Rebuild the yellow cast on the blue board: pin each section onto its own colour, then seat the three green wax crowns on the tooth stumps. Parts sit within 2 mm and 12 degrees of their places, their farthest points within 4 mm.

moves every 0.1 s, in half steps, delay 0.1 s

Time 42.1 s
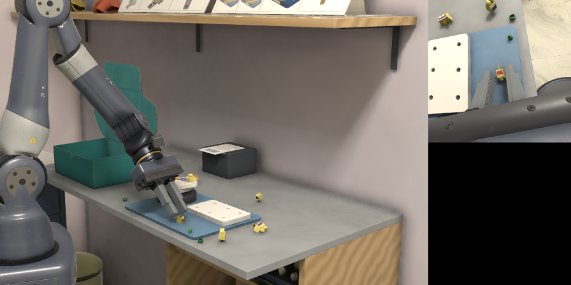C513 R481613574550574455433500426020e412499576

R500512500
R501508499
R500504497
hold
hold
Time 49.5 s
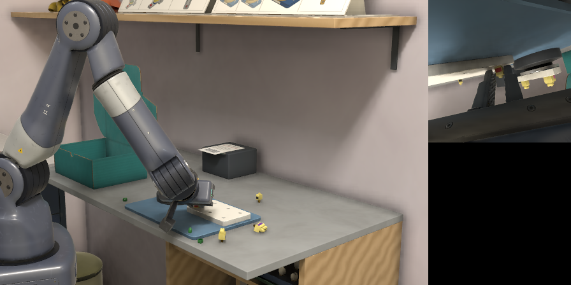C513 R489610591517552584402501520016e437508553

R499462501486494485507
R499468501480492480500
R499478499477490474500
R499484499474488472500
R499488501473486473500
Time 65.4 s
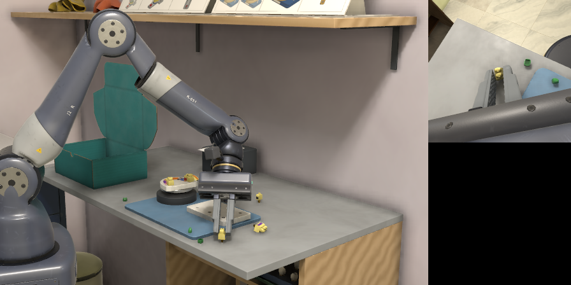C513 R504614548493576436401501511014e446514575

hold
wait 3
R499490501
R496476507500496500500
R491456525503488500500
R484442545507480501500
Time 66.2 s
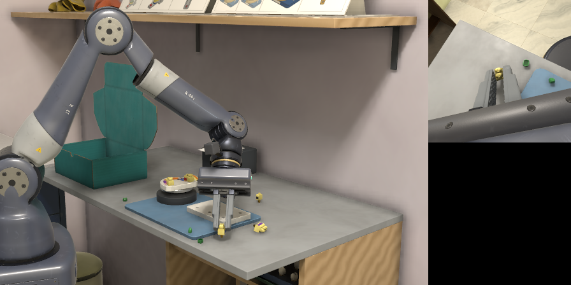C513 R503609551496577436400500507013e442511575

R479444562509474502500
R476450572509468502500
R473462575509466502500
R473470575507466501500
R474478576504466501500
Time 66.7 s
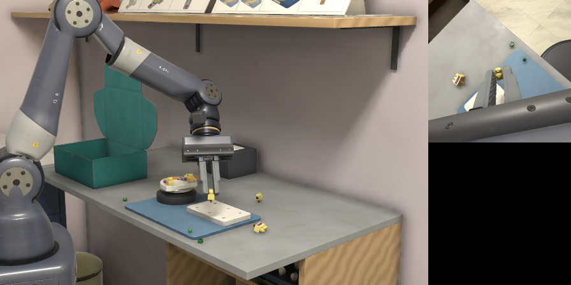C513 R497597570512581443402499478013e425503578

R476482578504466501500
R476484575503466500500
R474488576501464499500
R474492576501464499500
R474492576500466497500
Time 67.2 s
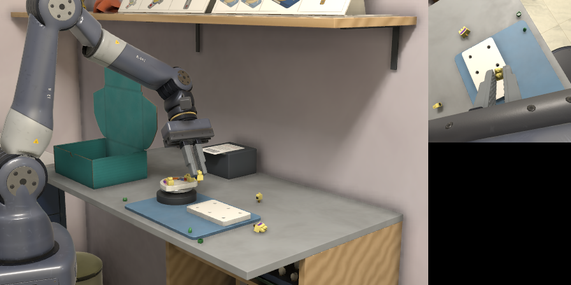C513 R490594591531582451415500447013e415500580

R474494574497466497500
R476498575497466497500
R476500575496466496500
R474502574494466495500
R479510565494470495500
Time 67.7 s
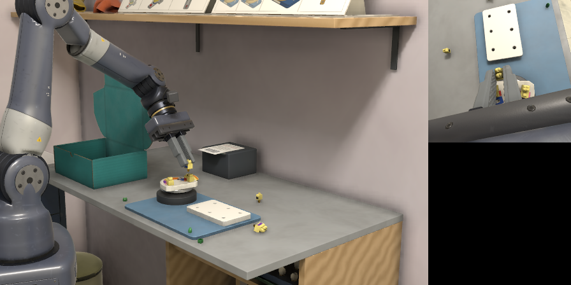C513 R483593612548578460436500423013e410500584

R484516550494478497500
R490520529496488499500
R496520507
R500512497
R500504497
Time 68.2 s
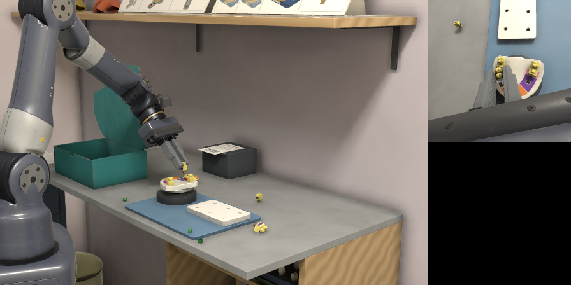C513 R481598620553576463445498417013e411501588

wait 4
R501498496
hold
hold
hold
R501502499501498499500
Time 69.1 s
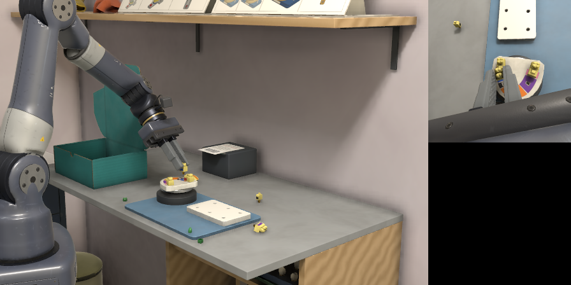C513 R481598619553576463445498417013e411501588

R501504499
R500506497
R500506497501500501500
R500504497
hold
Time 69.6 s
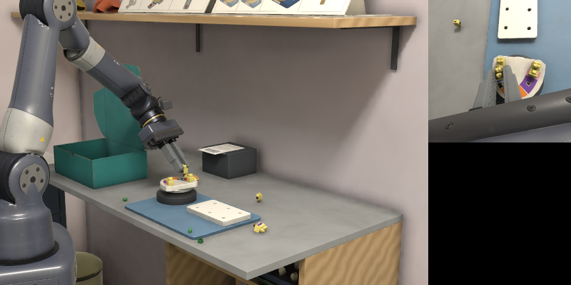C513 R481599619554576464445499416013e411501588

R499504499
R500506500
R501506499
R501504496
R500504497
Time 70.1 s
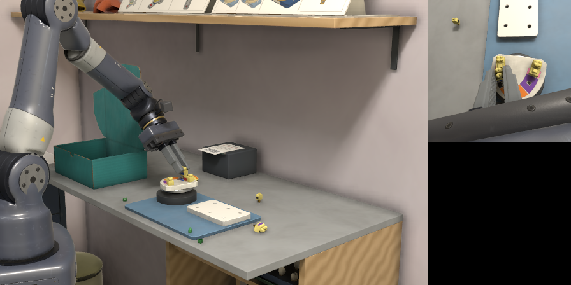C513 R482600619554576464445499416013e412501589

R500502497
R501502499
hold
hold
hold
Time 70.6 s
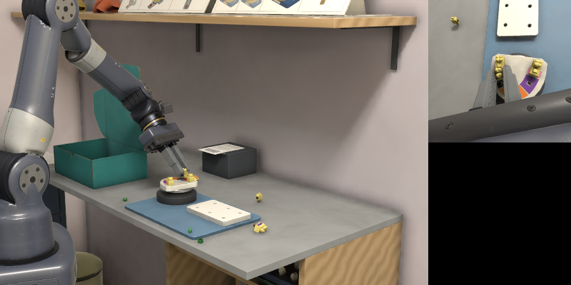C513 R482601619554576464445499416013e412502589

R500504497500500500490
R500508497
R500512497
R501512496
R501510496
R501508496
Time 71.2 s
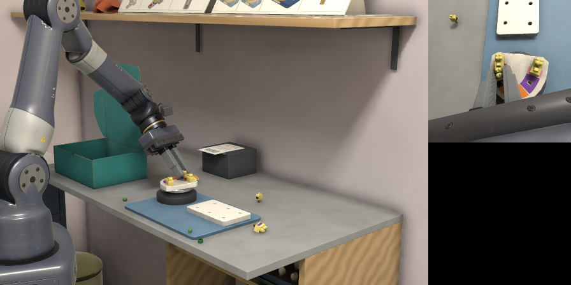C513 R481603619554576464446499416013e413502590

hold
hold
R501502496
R501500496
R501498496
hold
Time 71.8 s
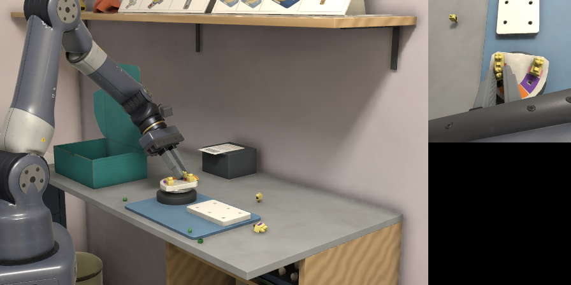C513 R481603619554576464446499416013e413502590

hold
R501498496499500499510
R501498496499500499506
hold
hold
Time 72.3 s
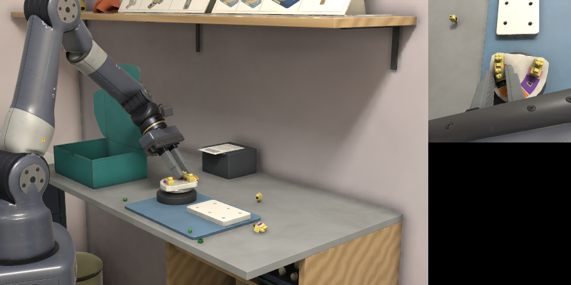C513 R482603619554576464446499416019e413502590

R499500499
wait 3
R501484499
R501468499
R505448497501502501500
R517438496504502504504
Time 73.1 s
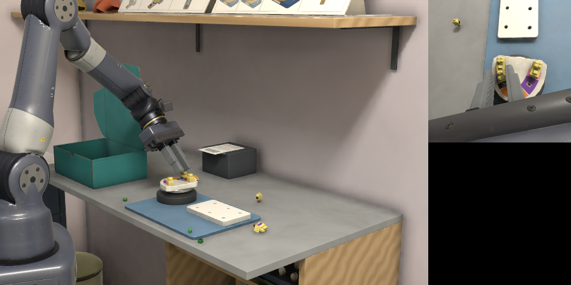C513 R482597619554576464445499416019e411501587

R549464490510508509500
R580498486515512513500
R595516484518514516500
R597518482518516516500
R594522482517516518500
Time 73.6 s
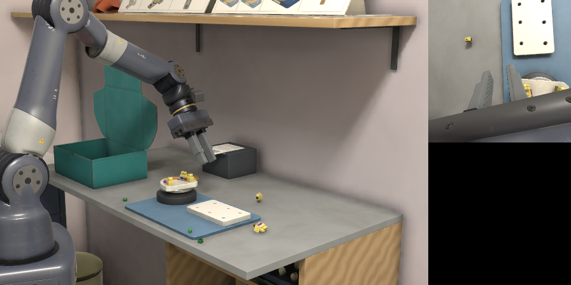C513 R502595616540587469436502423023e421504587

R593526484515516516500
R590530484515514516500
R586536485514514515500
R571542486511512512500
R553546489508510510500
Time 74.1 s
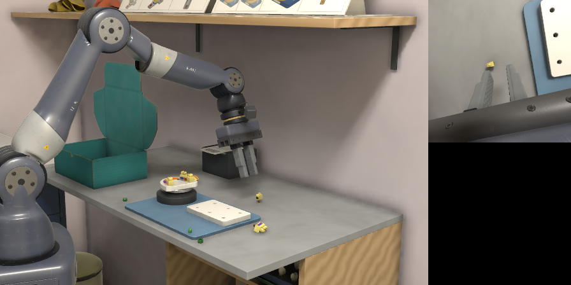C513 R525604612522595477426500433023e444516591

R531536493506506505500
R511524497
R503510497
hold
hold
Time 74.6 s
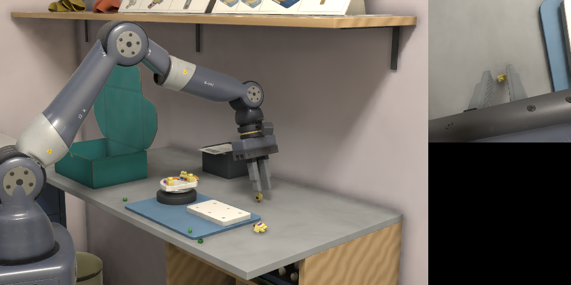C513 R530610611519596478424500435023e449520591

hold
hold
hold
R497498500
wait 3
R497506500
R497514500
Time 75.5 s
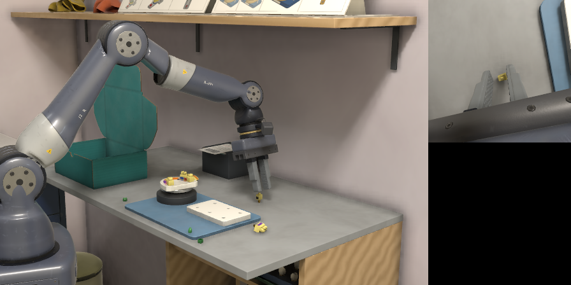C513 R530611612519596479424500435023e449520592

R497518500
R499518499
R497514497
R498510496
hold
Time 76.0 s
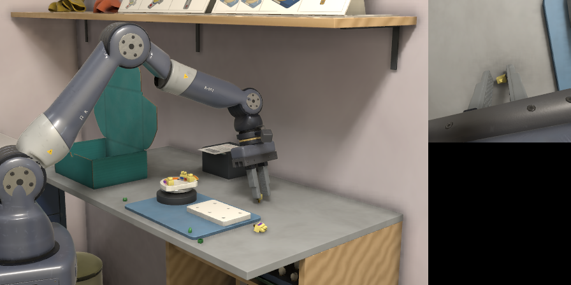C513 R530615612519596478424500435023e450521592

R499500499
R499498499500500500494
hold
hold
R499498499500500500494
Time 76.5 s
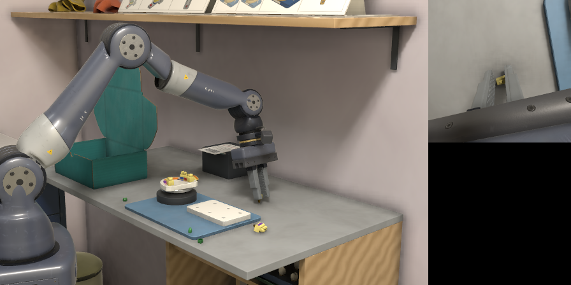C513 R530615612519596478424500435017e451522592

hold
R499498499500500500495
hold
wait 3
R496488499
R492472500503502500500
